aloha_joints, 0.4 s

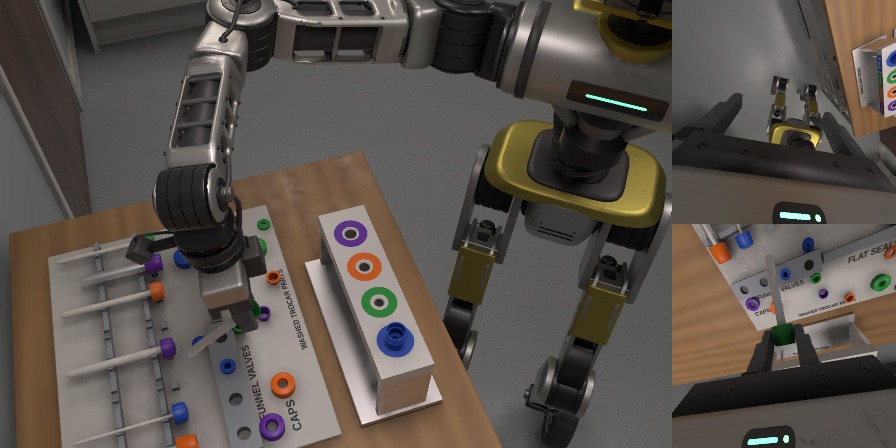R joints 109 59 -106 81 -71 90 -102, 480 -349 179, -4 16 -99, -84 -54 -6, 29. L joints 151 40 -109 108 140 -99 64, 307 149 382, 0 0 -100, 0 -100 0, 110. Torso joints 420. Base. Camera 848 -81 910, -57 -23 -79, -37 93 0
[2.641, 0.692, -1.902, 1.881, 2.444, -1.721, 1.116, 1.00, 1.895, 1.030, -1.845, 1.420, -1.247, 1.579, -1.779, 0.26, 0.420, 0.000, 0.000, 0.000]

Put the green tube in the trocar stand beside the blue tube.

[2.640, 0.694, -1.903, 1.885, 2.442, -1.717, 1.117, 1.00, 1.896, 1.021, -1.799, 1.377, -0.957, 1.684, -1.713, 0.00, 0.421, 0.000, 0.000, 0.000]
